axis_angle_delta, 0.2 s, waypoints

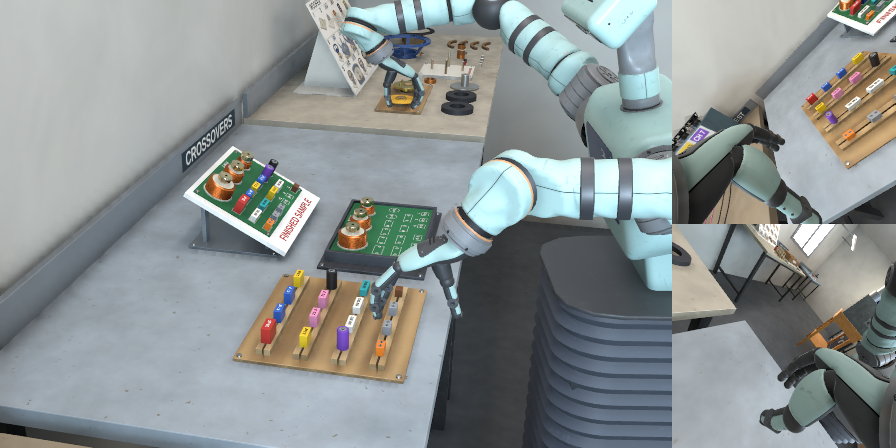R 471 -468 995, 0 0 -100, -100 0 0, 39, tips 12 13 105, 18 65 105, 3 65 105. L 475 471 994, 0 0 -100, -100 1 0, 81, tips 13 10 103, 20 -89 104, 6 -89 105. Base. Camera 541 1414 1538, 4 -91 -41, -100 -5 1

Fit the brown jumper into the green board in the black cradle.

right position: 0.0 -0.1 0.0; rotation: 0.95 0.32 -0.01 0.1; thumb: 0.0 0.0 0.0; index: 0.0 0.0 0.0; middle: 0.0 0.1 0.0
left position: 0.1 -1.2 -0.3; rotation: 0.96 0.26 -0.11 0.1; thumb: 0.0 -0.5 0.1; index: 0.0 0.8 0.1; middle: 0.0 0.6 0.0
base: 0.0 0.0 0.0
